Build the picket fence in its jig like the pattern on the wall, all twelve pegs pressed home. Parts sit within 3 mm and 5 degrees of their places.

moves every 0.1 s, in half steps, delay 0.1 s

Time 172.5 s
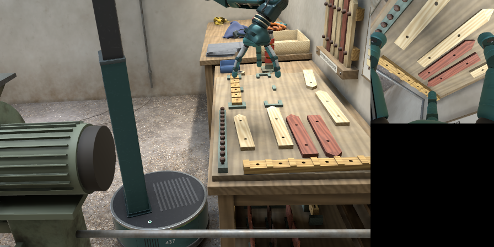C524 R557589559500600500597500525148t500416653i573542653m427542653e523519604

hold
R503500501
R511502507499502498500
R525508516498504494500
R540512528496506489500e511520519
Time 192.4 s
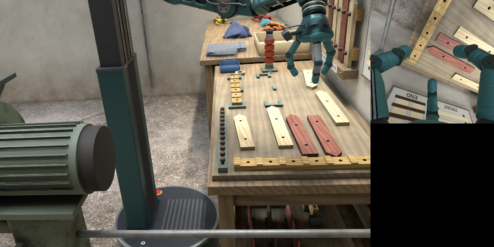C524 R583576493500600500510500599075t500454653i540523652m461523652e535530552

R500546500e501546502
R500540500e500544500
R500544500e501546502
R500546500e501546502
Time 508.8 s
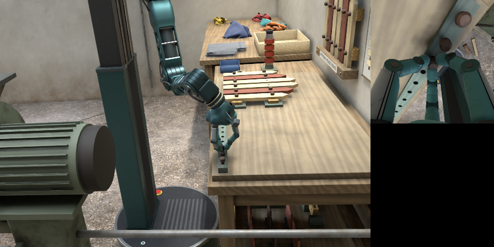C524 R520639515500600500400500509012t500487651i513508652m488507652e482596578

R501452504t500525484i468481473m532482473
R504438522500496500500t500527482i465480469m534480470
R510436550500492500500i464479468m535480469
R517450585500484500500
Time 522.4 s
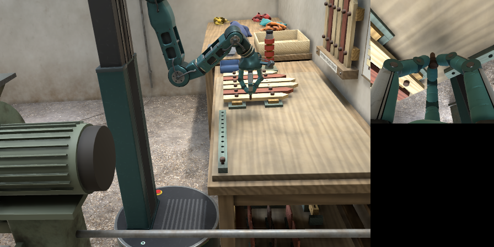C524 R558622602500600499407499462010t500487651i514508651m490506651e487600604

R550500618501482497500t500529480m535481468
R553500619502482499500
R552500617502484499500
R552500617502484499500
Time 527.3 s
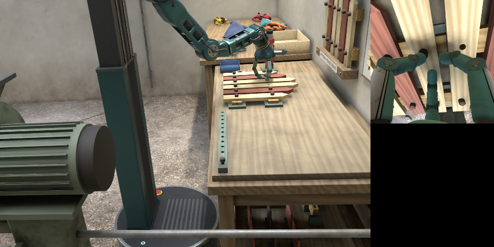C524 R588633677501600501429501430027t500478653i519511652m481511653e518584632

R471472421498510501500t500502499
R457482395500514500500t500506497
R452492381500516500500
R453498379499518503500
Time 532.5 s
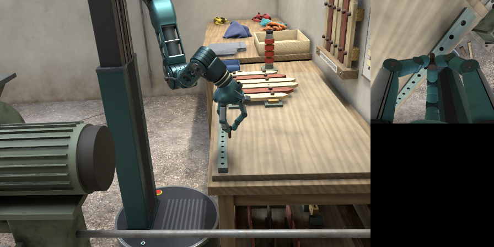C524 R528622519500600499400500497011t500487651i512507651m488507651e486593574

R553500621502482499500
R553500621502482499500
R553500621502480499500
R553502621502480499500
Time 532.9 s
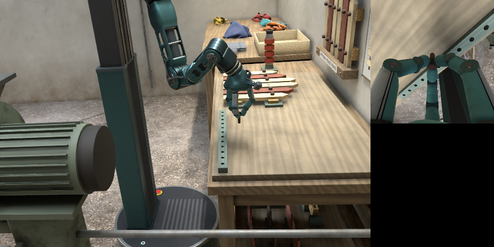C524 R539622546500600499401500484011t500487651i512507651m488507651e487598588

R553502621502482499500
R553500621502482499500
R553500621502482499500
R553500621502482499500
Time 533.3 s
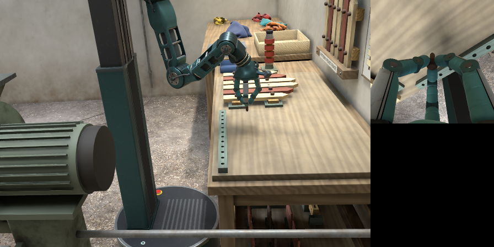C524 R550622572500600499405500470011t500487651i512507651m488507651e487600597

R553500621502482499500
R555500620502482499500
R555500620502482499500
R553500621502482499500
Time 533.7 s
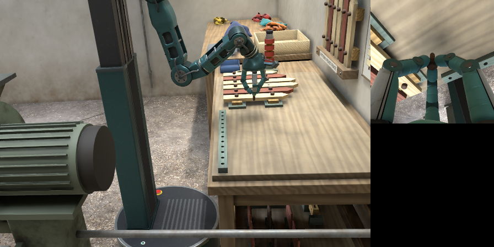C524 R562622598500600499410500457011t500487651i512507651m488507651e491599603

R553500621501482497500
R553498621501482497500
R555498620500482500500
R555500620500482500500
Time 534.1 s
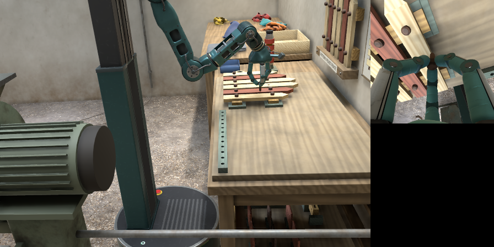C524 R573622625500600499416500445011t500487651i512507651m488507651e501596610

R555502620502482499500
R551504615502482499500
R548506606501484497500
R536512579501488497500
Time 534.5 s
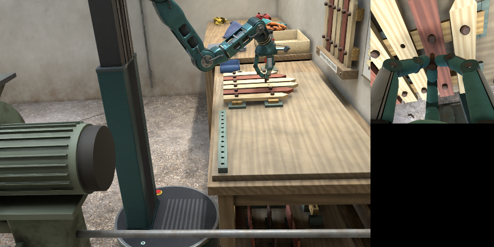C524 R584623651499600499424499435011t500487651i512507651m488507651e513590621

R523516549502492499500
R512512521
hold
R502500499
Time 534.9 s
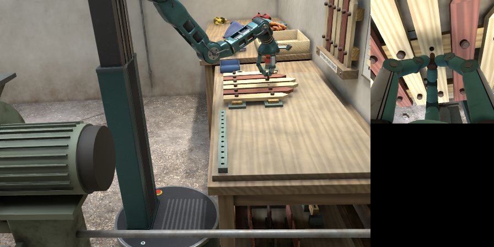C524 R589625663500600499429499430011t500487651i512507651m488507651e518585627

hold
R500502500m537479467
R501516497502500499500
R501530497
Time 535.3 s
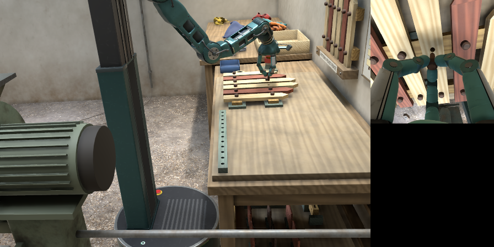C524 R590626664500600500429500430010t500487651i512507651m488507651e518585627

R501532497
R500528500
R500526500
R500524500
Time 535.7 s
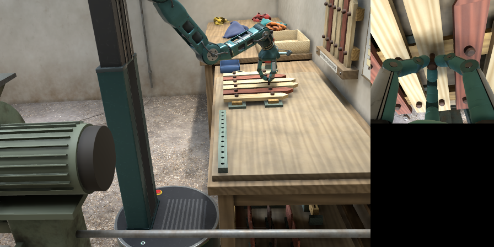C524 R590632663500600500429500430010t500487651i512507651m488507651e517586626

R500520500
R500518500t500523486i471484478m530484477
Rt500508496i489494494m511494494
R500504500t500499500i500500501m500500501
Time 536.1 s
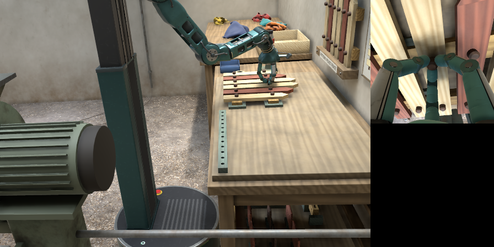C524 R590635663500600501429501430011t500486651i512507651m488507651e517586626

Rt500499500i501500500m499500500
R500502500t500499500i501501500m499501500
R499484496t500498500i501501499m499501499
R495466493t500496499i502501499m497501499
R486462484t500497499i502501499
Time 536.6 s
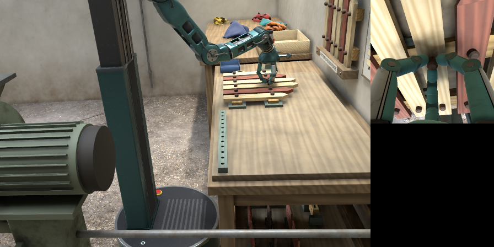C524 R590634663500600500429500430017t500483652i514508652m485508652e517586626

R476476477t500498500i503502500m497502500
R481498484t500498501i503502501m498501501
R493516494m498501501
R500528500t500498501i502501501
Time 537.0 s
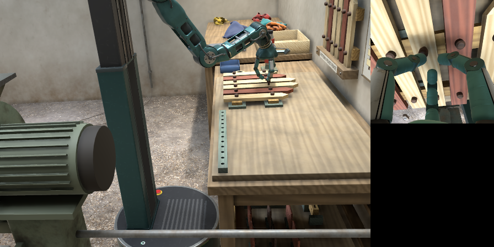C524 R586629660501600501429501430023t500480651i517510651m483510651e514589624

R500534500m499501501
R497540497
R497544497t500495503
R497532499t500495503
